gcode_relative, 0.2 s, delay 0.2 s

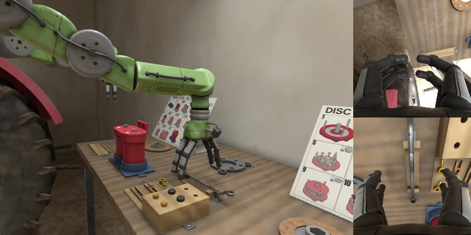R 596 -244 869, 0 0 -100, -100 0 0, 126, tips 18 -74 147, 18 73 147, -18 73 147, -18 -73 147. L 529 458 1032, 0 0 -100, -24 -97 0, 15, tips 19 15 131, 18 -16 131, -18 -15 131, -18 16 131. Base. Camera 195 -734 1109, 54 83 -14, 84 -54 2

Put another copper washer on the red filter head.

T1 G91 G1 X-3.4 Y1.5 Z-0.3
T1 M100 (thumb) 0.0 4.3 1.2
T1 M100 (index) 0.0 -2.5 0.2
T1 M100 (middle) 0.0 -2.4 0.2
T1 M100 (ring) 0.0 2.5 0.2
T2 G91 G1 X0.0 Y0.0 Z0.0 A0.0 B0.0 C0.0 S15.1
